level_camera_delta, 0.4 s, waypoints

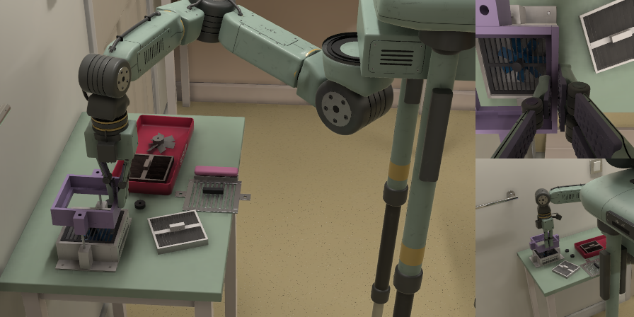R -227 836 1169, 0 100 0, 100 0 -8, 6. Base. Camera 1690, 0 54 84, 100 0 0

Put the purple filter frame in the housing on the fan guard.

R500529500500500500495 B500500500
